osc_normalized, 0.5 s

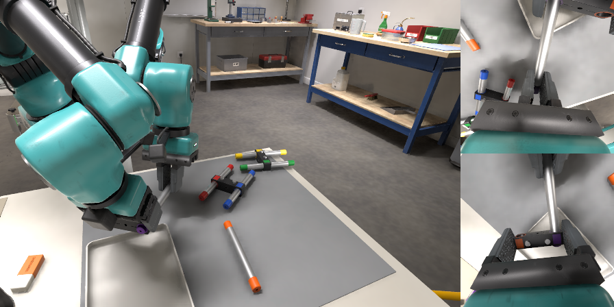R 717 -218 70, -26 37 -89, 82 57 0, 80. L 681 -114 67, 12 -17 -98, -82 -57 0, 14. Camera 1088 -352 398, -62 61 -49, 69 72 4

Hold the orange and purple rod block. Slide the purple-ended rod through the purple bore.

[0.000, 0.000, 0.000, 0.000, 0.000, 0.000, -0.49, 0.144, -0.212, 0.005, 0.006, 0.005, -0.002, 1.00]
